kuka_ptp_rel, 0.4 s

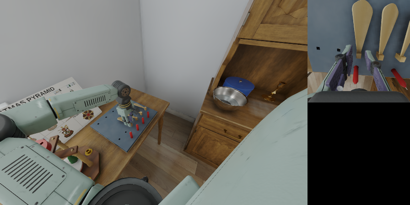R joints -39 108 96 117 76 77 75, 635 -145 68, 0 0 -100, 49 -87 0, 28. Torso joints 602. Base. Head -35 43. Camera 224 -47 597, 60 -42 -68, -57 -82 0

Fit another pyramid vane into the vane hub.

PTP_REL {A1 0.27, A2 -0.60, A3 1.05, A4 0.00, A5 0.98, A6 -0.64, A7 -0.18}
